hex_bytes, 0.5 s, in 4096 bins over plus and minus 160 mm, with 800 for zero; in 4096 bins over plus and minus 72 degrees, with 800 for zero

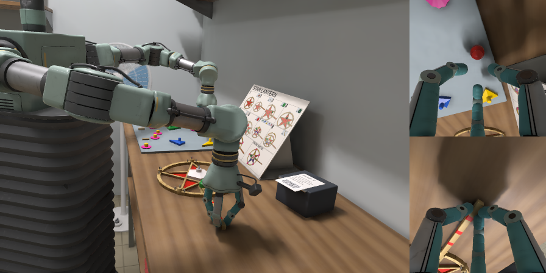R 61 402 664, 0 100 0, -96 0 -28, 7, tips 0 -17 146, 6 6 143, -6 6 143. L 25 350 1375, 1 100 -1, 90 0 44, 37, tips 0 27 147, 23 -13 146, -23 -13 147. Base. Camera 418, 2 28 96, 100 -6 0

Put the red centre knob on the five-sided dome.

800800800800800800FFF80080080080080080080080080089C85085C808806800BC1800800800800800800800800800800800800
